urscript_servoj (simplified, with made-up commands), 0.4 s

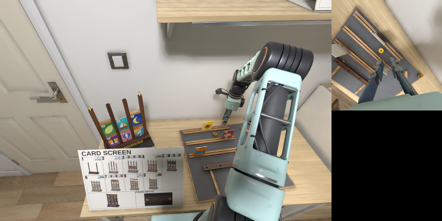R joints 28 57 7 77 -8 47 96, 574 -237 139, -1 0 -100, 91 -41 -1, 24. Torso joints 442. Base. Camera 0 131 830, 69 -4 -72, -5 -100 0
servoj([0.4883, 0.9916, 0.1264, 1.3501, -0.1472, 0.8146, 1.6814])
rq_move(210)
set_torso([0.442])
set_base([0.000, 0.000, 0.0000])

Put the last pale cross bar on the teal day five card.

servoj([0.5836, 1.1852, 0.0843, 1.0453, -0.1052, 0.9152, 1.6377])
set_base([0.000, 0.000, -0.0001])
